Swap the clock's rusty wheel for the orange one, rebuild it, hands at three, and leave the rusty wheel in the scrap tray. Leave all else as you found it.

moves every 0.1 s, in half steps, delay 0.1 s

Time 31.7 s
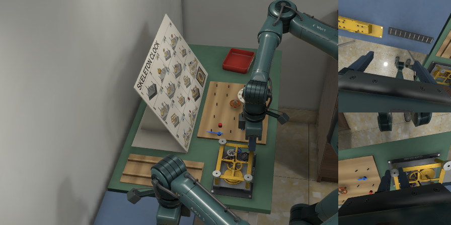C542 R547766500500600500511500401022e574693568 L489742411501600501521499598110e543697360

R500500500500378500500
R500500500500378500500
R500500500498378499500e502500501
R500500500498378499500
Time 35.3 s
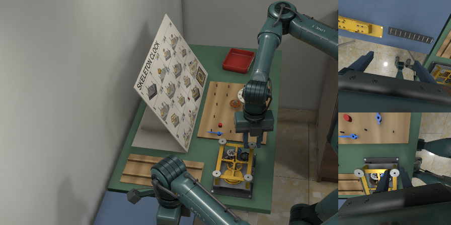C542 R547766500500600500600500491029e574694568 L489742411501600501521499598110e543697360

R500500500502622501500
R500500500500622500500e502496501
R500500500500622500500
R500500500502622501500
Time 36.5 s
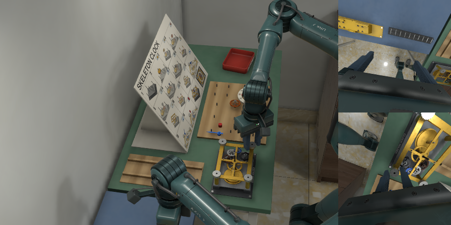C542 R547766500500600500403500475029e574691568 L489742411501600501521499598110e543697360

R500500500500528500500
hold
hold
R500500500500468500471
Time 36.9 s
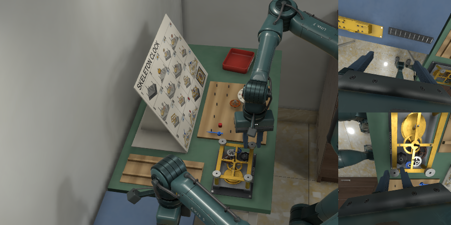C542 R547766500500600500400500497029e574691568 L489742411501600501521499598110e543697360

R500500500500434500500
R500500500500404500500
R500500500500388500500e500500500
R500500500500380500500
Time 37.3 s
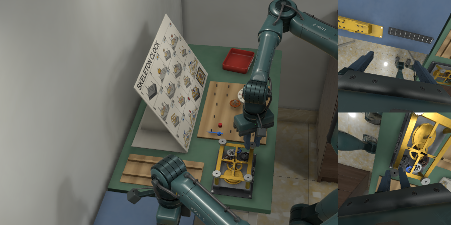C542 R547766500500600500410500456022e574692568 L489742411501600501521499598110e543697360

R500500500500378500500
R500500500498378499500
R502500501498378499500e502498501
R502500501500378500500
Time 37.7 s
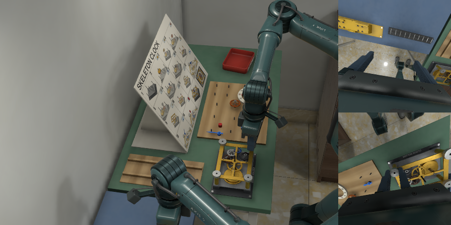C542 R547766500500600500488500401022e574692568 L489742411501600501521499598110e543697360

R502500501500378500500
R502500501500378500500
R502500501501378498500
R502500501501378498500
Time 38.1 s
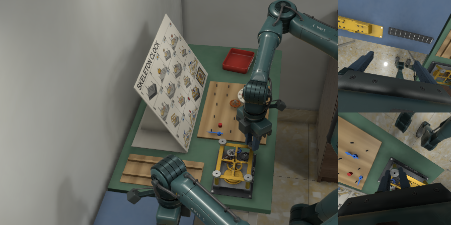C542 R547766500500600500562500421022e574693568 L489742411501600501521499598110e543697360

R501500503500378500500e502498501
R501500503498378499500
R501500503501378498500
R501500503501378498500
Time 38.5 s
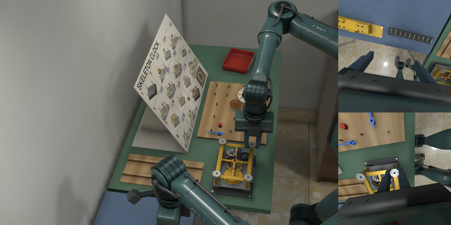C542 R547766500500600500600500500022e574694569 L489742411501600501521499598110e543697360

R499500502501378498500e501498503
R499500502500378500500
R499500502500378500500
R499500502501380498500
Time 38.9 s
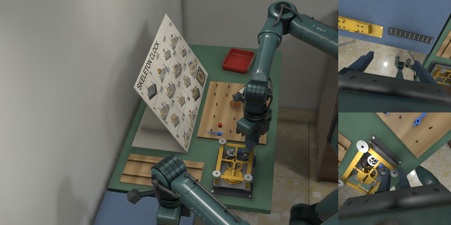C542 R547766500500600500562500578022e574694569 L489742411501600501521499598110e543697360

R499500502501380498500e501498503
R499500502500378500500
R499500502500378500500
R499500502500378500500
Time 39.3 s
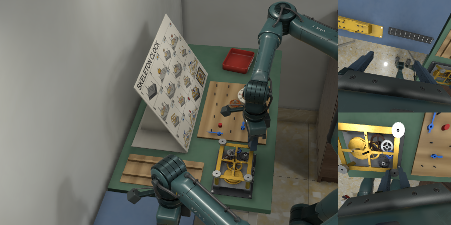C542 R547766500500600500478500598022e574695569 L489742411501600501521499598110e543697360

R500500500500384500500e500498500
R500500500500428500500
R500500500500472500500
hold
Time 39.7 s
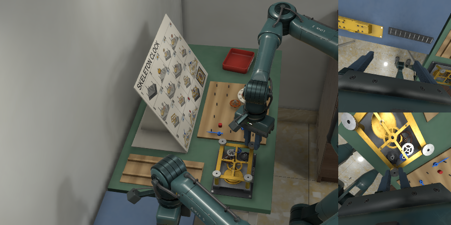C542 R547766500499600500417500555022e574695569 L489742411501600501521499598110e543697360

hold
R500500500500532500510
R500500500500566500507
R500500500500594500500
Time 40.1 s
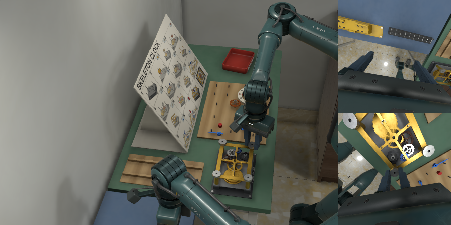C542 R547766500500600500421500561025e574695569 L489742411501600501521499598110e543697360

R500500500500612500500e499494497
R500500500500620500500
R500498500500622500500
R500500500500622500500
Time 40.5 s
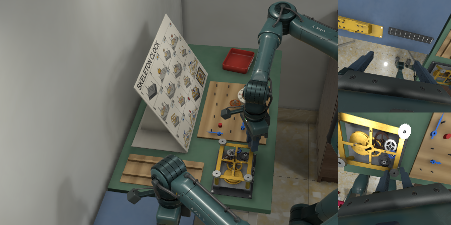C542 R547766500500600500486500599029e574695569 L489742411501600501521499598110e543697360

R500500500500624500500e499492497
R500500500500622500500
R500500500500620500500
R500500500502622501500
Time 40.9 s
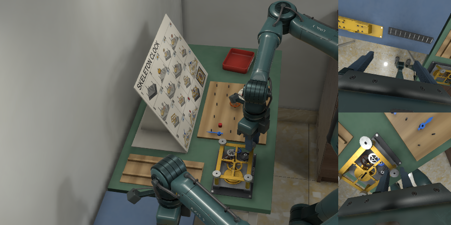C542 R547766500500600500569500572029e574694569 L489742411501600501521499598110e543697360

R500500500502622501500
R500500500500622500500e499492497
R500500500500624500500
R500500500502622501500
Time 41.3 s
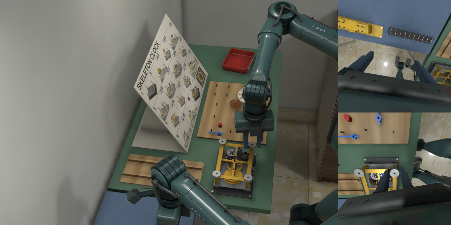C542 R547766500500600500600500492029e574694569 L489742411501600501521499598110e543697360

R500500500502622501500
R500500500500622500500
R500500500500622500500e502492501
R500500500502622501500
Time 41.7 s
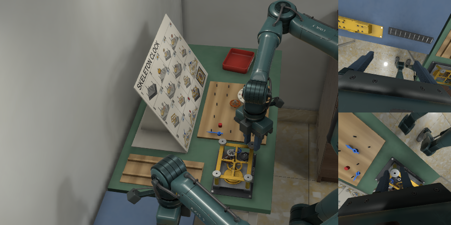C542 R547766500501600500545499411029e574693568 L489742411501600501521499598110e543697360

R500500500502622501500
R500500500500622500500
R500500500500622500500e502494501
R500500500502622501500
